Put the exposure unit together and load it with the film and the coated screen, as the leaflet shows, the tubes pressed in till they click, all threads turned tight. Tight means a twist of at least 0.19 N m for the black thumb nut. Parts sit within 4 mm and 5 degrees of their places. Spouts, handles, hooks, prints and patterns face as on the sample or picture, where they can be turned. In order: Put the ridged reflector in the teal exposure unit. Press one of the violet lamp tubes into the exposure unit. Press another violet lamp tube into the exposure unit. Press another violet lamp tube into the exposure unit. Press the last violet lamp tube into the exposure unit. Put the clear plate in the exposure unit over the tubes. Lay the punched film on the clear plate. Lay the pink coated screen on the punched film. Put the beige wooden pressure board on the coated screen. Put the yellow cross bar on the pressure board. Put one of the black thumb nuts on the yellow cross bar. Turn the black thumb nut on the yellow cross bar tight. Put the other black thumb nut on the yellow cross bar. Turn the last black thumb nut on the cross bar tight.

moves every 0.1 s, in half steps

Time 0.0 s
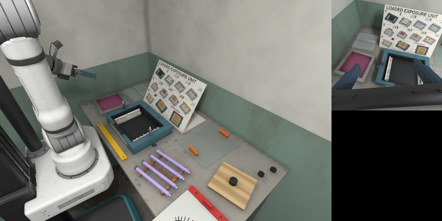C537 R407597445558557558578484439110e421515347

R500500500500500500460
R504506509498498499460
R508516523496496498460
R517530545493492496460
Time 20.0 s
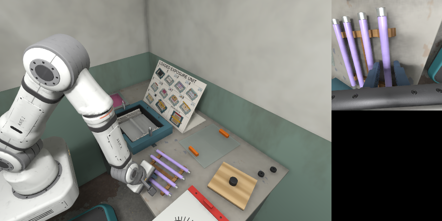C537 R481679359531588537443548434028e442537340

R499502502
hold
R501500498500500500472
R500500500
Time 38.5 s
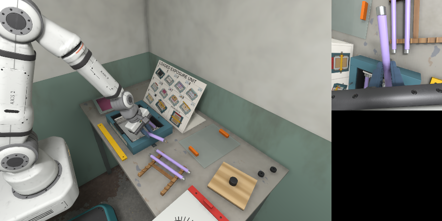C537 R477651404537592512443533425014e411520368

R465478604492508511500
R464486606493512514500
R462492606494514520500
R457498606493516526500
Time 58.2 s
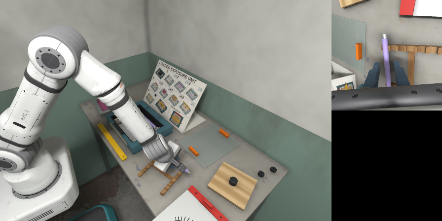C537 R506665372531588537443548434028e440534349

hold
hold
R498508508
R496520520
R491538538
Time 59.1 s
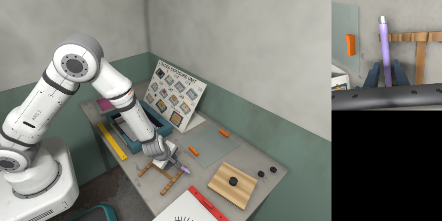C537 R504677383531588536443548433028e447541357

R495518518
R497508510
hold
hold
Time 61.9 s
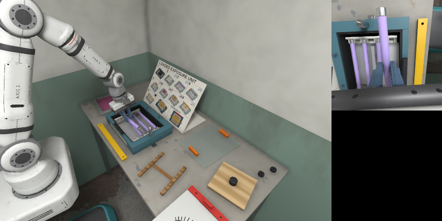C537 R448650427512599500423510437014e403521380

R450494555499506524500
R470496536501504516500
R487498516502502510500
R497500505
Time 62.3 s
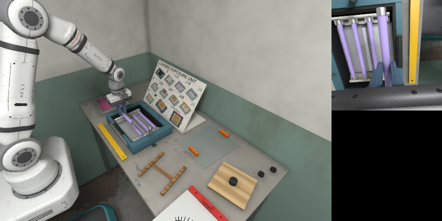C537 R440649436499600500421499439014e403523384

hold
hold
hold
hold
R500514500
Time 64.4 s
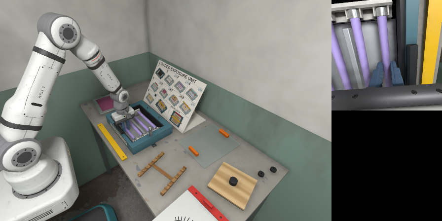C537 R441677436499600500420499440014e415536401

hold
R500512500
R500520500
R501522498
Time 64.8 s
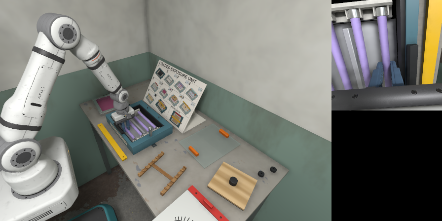C537 R441677436500600500420500440014e415536401

hold
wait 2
R500514500
R500504500
R500500500
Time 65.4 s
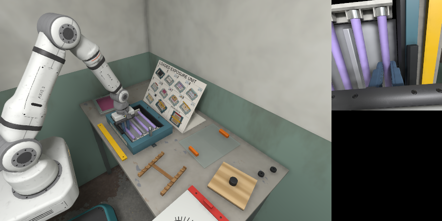C537 R441677436500600500420500440014e415536401

R498498499
R498496499
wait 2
R498498499
R498500499500500500510
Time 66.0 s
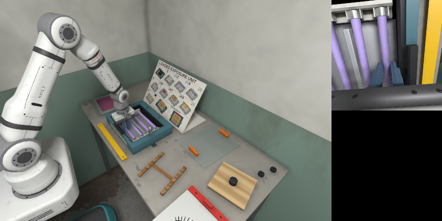C537 R441677436500600500420500440014e415536401

hold
hold
hold
hold
hold
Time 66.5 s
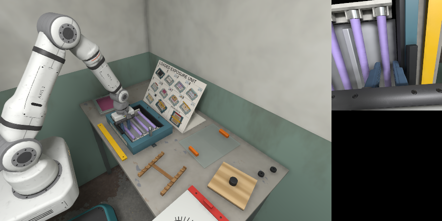C537 R441677436500600500420500440024e415536401

R500484500
R502466501
R513448500504496493500
R527440501509490487509
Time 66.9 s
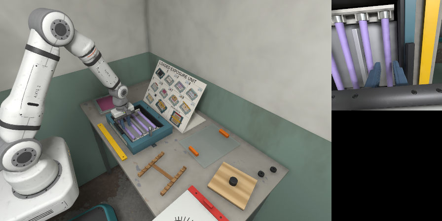C537 R443669436503600502422503438024e412532397

R545446501512482481500
R561460501512476477500
R571472503511474474500
R573478503511474474500
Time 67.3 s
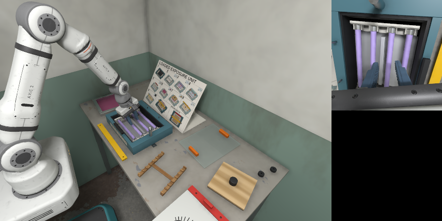C537 R455661436518598512435521427033e411527389

R574480501510472476500
R573482498509472475500
R568484495509472475500
R563486493508470477500
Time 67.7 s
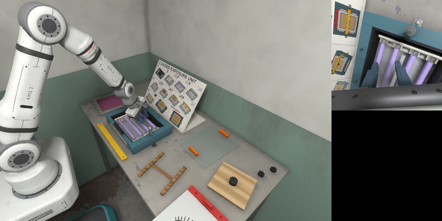C537 R470658436531592524457536417033e414527385

R560486489505470478500
R559488486505468478500
R556490484505468478500
R555490482506468480500
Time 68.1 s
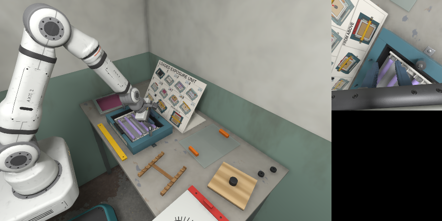C537 R482656433538586535483544412033e419528382

R551490480506468480500
R548492478506468480500
R545494474506468480500
R544494473505468482500
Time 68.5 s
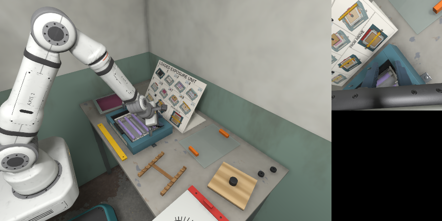C537 R492655428539579548510548413033e425529376

R542496472505468482500
R539498473505466482500
R539500473507466483500
R537498472507466483500
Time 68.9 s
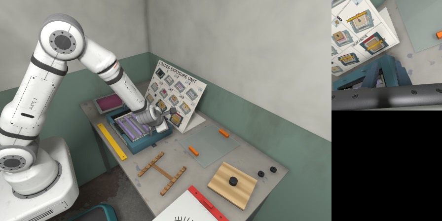C537 R500654422535572560537548421033e433532370

R536502471506466485500
R535502473506466485500
R534504475507466483500
R534504475507466483500
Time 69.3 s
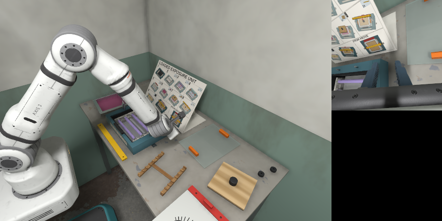C537 R507655416527565571561545435033e441537364

R531504476506466485500
R530504477506466485500
R528504477506466485500
R528504477504466484500
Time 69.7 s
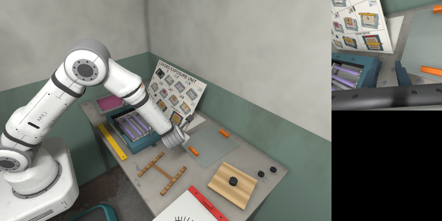C537 R514656411515560579580540455033e450544359

R527504478504466484500
R527506478504466484500
R527506478504466484500
R525506479501466485500
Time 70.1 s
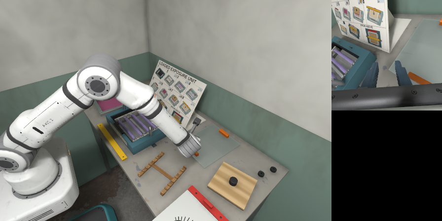C537 R519657407501557582593530478033e457552354

R524506481499466484500
R524506481499466484500
R525506479499466484500
R523506478499466484500
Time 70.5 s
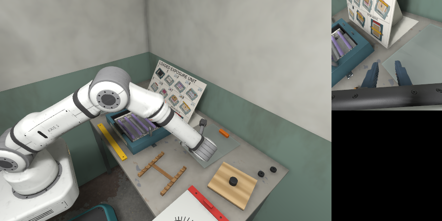C537 R524658403487558581598519502033e462560352

R522506480497466485500
R522506480495466484500
R524508481494466486500
R522508480494466486500
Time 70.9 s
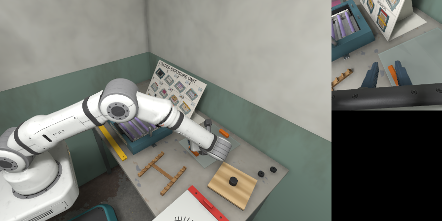C537 R529660398474563574596509526033e467569352

R522508480494466486500
R521506482491466486500
R520506483492472489500
R515504488494478490500
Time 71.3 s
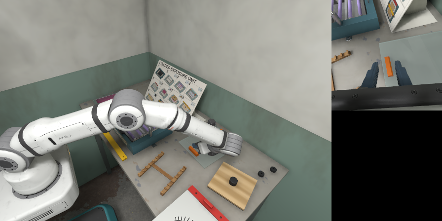C537 R533661394465569563588502547033e471578353

R506502492497488494500
hold
R500500500
hold
R501500498500498500500
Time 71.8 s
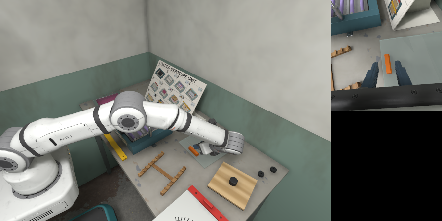C537 R534662394464570561587501550033e471580353

R505502496496492498500
R508504493496488495500
hold
R501500498
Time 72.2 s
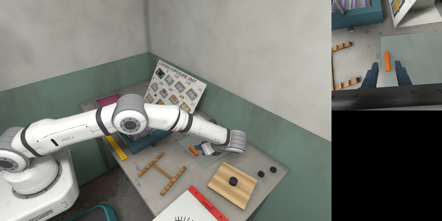C537 R535662393462572558584500555033e472583354

hold
hold
R498512504
R495528509
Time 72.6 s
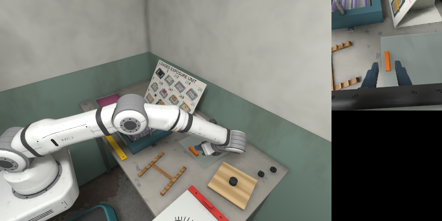C537 R535663393462572558584500555033e472583354

R492550516500498500500
R489562521
R488560519
R491546513
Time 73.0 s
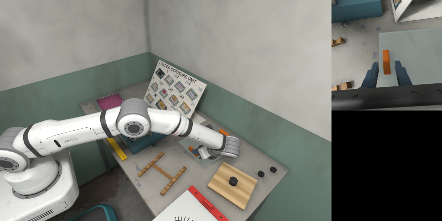C537 R533674397461572557583500556033e474588356

R494532508
R494522506
R496510503
hold
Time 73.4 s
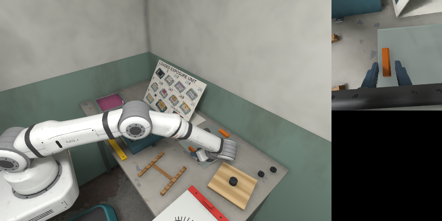C537 R532680398461572557583500556033e474591357

hold
R500500500500500500466
hold
hold
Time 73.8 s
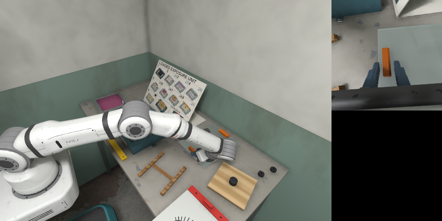C537 R532680398461572557583500556025e474591357

R500498500
hold
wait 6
R500496500
hold
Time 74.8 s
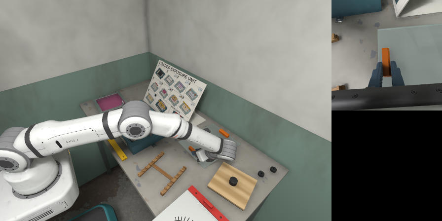C537 R532680398461572557583500556015e474591357

R500498500
hold
R500496500
R500482500
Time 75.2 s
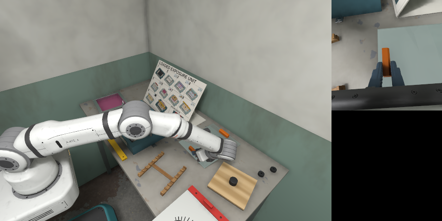C537 R532679398461572557583501556015e474591357

R497464501498502499500
R482438504498510499500
R467418507496518500500
R452414513492526502500
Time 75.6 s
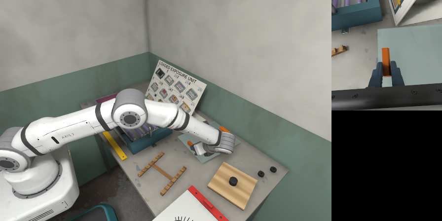C537 R529669399465574557587504549015e470577357

R444422516490530506500
R441434518490532506500
R442438519490534502500
R441444521489534499500
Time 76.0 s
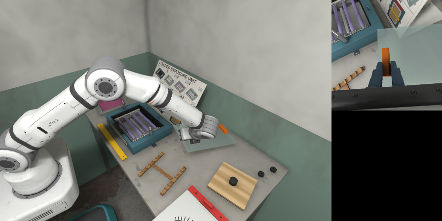C537 R517654403475578558596511526015e457553359

R441448525489534499500
R439454529491534500500
R438458535492534498500
R435462542491532495500
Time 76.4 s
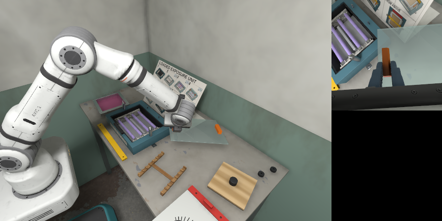C537 R504645409490582556599513499015e440536362

R432464548491532495500
R425470555492534494500
R423474561495532493500
R420480566498528492500
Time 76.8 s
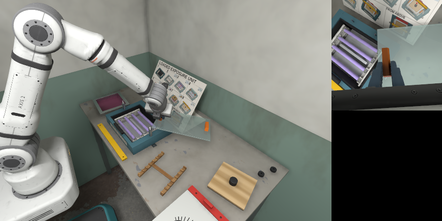C537 R489639421506586551596509473015e422525366

R421486569498526492500
R421492569498526490500
R420494571500526491500
R420500571503526490500
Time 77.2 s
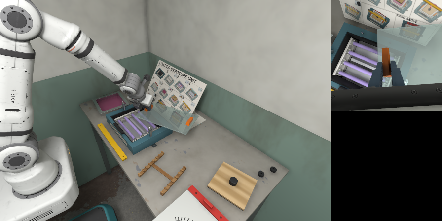C537 R472638435521586546588503454015e408520371

R420504571506526489500
R420508571507526490500
R421512569507526490500
R421518567508524489500
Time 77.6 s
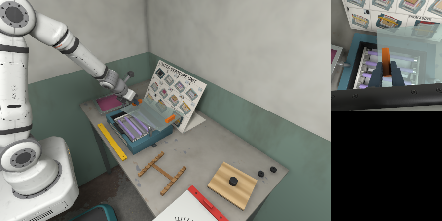C537 R455640450536583543577500436015e399519378

R422520570512524486500
R423522568516524486500
R430524560514522487500
R451526542510514490500
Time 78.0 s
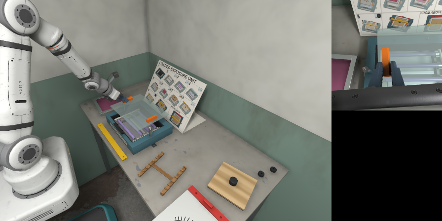C537 R440645464551575542564500423015e392523391

R473524522504508493500
R490516506
hold
hold
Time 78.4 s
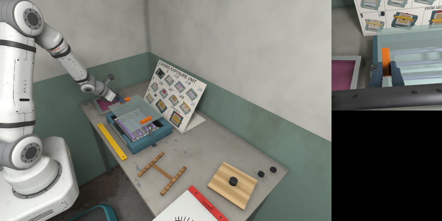C537 R436649467554573542561500421015e391526397

R502498496496500498500
R501498498496502498500
hold
hold
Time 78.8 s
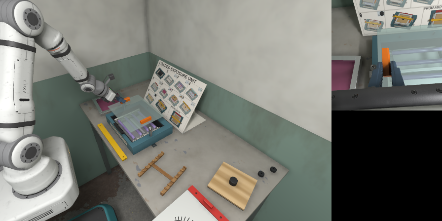C537 R436649467554573541560500420015e391526397

hold
hold
R501500498
hold
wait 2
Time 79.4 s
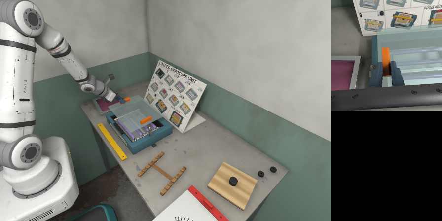C537 R436649467554573541561500420015e391526397

R502508496497500496500
R502522496498500495500
R502542496497500494500
R501556498496500491500
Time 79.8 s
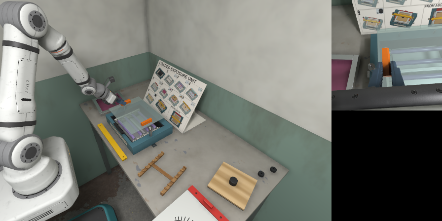C537 R437654466556572541561498420015e392529401

R500554500494500490500
R498546499496500491500
R499532497
R499522497
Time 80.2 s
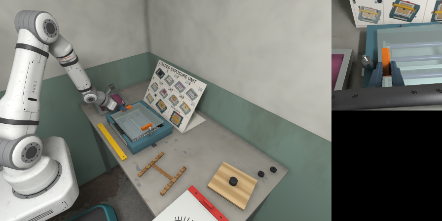C537 R437664466559571539560494421015e393536411

R497510501
R496504500
R496504500497500501500
R498506499497500505500
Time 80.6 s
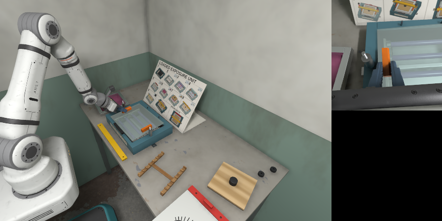C537 R436666467558571539560494421015e393537412

R501506498501500507500
R502502496503500506500
R499500497504500502500
hold
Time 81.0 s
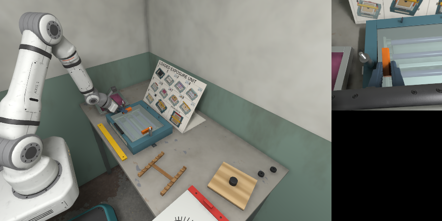C537 R436667466555573540560498420015e395537412

hold
R500500500502500501510
hold
R500500500502500501500
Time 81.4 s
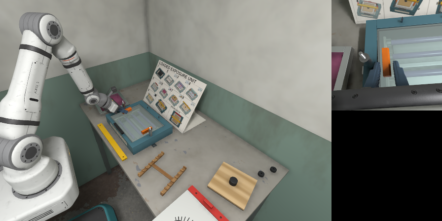C537 R436667466555573541560499420025e395537412

hold
hold
hold
R500482500
R501462498500500500531
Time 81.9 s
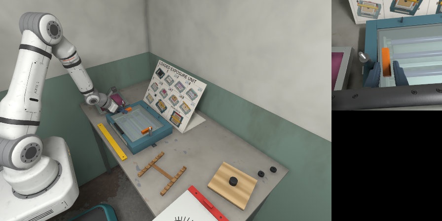C537 R436666467555573541560499420025e395536411

R503434495503500499500
R507416486
R527426458497500501500
R547450428491502504500
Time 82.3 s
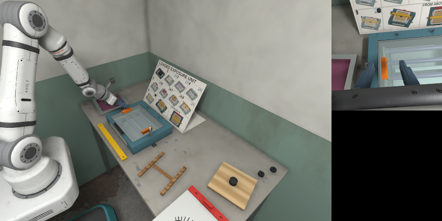C537 R439652463555573541560500420056e393526397

R560478412486502506500
R563494407484502509500
R562504404484504509500
R562508404485506510500
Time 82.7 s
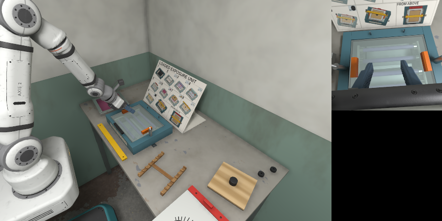C537 R451649443550580532559495420056e398521384

R562510404485506510500
R562510404487506511500
R562510404492508511500
R561508406494508511500
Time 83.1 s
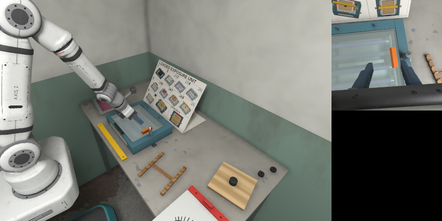C537 R464651423544586524556494418056e404520376

R563508407495510509500
R563510407496510507500
R561510406499512506500
R563508407499512506500
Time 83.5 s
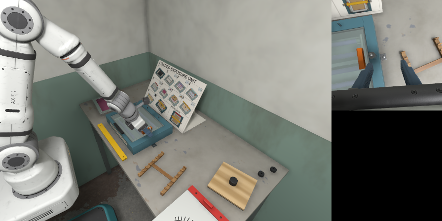C537 R477653404540589519551496414056e411520368

R563508407502512505500
R563510407503512504500
R565510408504510502500
R564510409504508500500
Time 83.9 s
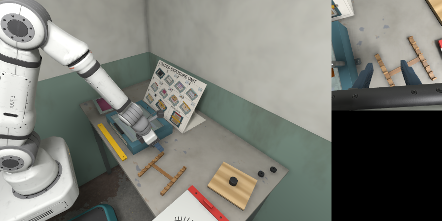C537 R490654384538591518544499410056e419522360

R566512410504506500500
R566512413504502500500
R566514413505496498500
R566514413507494495500
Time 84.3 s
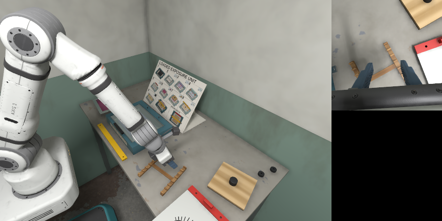C537 R504657366539590522543503410056e429527350

R567514416508490493500
R567514416507488490500
R569516417509486487500
R568516418508484484500
